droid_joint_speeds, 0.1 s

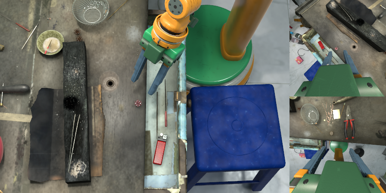R joints 95 -3 -76 96 96 -103 101, 274 50 184, 0 0 -100, 0 -100 0, 80. L joints 93 -10 113 137 135 69 94, 256 413 76, 29 37 -88, 79 -61 0, 38. Torso joints 733. Camera 260 739 947, -1 -32 -95, -100 -2 1

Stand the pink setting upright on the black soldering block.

[0.00, 0.00, 0.00, 0.00, 0.00, 0.00, 0.00, 0.00, -0.10, 0.00, 0.11, -0.11, 0.25, -0.10, 0.07, 0.53, 0.000]
